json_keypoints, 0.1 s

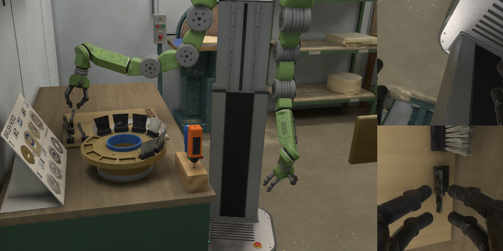R 106 -775 953, 10 -24 -97, 36 -90 26, 17, tips 19 -16 146, 18 17 147, -18 17 147, -18 -17 146. L 88 215 595, -53 0 -85, 36 -90 -23, 126, tips 18 74 147, 18 -74 147, -18 -74 147, -18 74 147. Base. Camera 1853 -97 1577, -93 -7 -37, -9 100 2
{"right": {"points": [94.7, -746.1, 1069.2, 99.7, -758.6, 948.5, 112.9, -791.9, 958.2], "thumb": [18.8, -16.4, 146.4], "index": [18.4, 16.8, 146.9], "middle": [-18.4, 17.0, 146.5], "ring": [-18.4, -16.7, 146.2]}, "left": {"points": [151.5, 214.2, 696.7, 114.4, 148.8, 578.0, 61.2, 280.5, 612.0], "thumb": [18.4, 74.0, 146.6], "index": [18.4, -74.1, 146.5], "middle": [-18.4, -74.1, 146.5], "ring": [-18.4, 74.1, 146.5]}, "base": [0.0, 0.0, 0.000]}

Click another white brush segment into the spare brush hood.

{"right": {"points": [95.2, -746.8, 1066.3, 100.2, -759.3, 945.7, 113.4, -792.6, 955.4], "thumb": [18.8, -16.2, 146.3], "middle": [-18.4, 16.7, 146.6], "ring": [-18.4, -15.9, 146.2]}, "left": {"points": [151.7, 214.1, 696.7, 114.5, 148.7, 578.0, 61.3, 280.4, 612.0]}, "base": [0.1, 0.0, 0.000]}
